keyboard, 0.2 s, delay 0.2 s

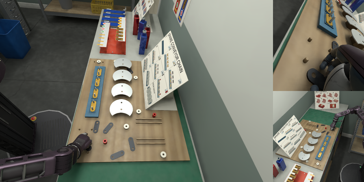R -183 697 199, -5 100 1, 29 0 96, 20, tips 13 17 90, 14 62 91, 5 37 62, -8 34 55, -18 33 50. Base. Camera 1527, 8 78 61, 99 -11 0

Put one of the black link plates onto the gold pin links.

> x7 index 0 -2 0
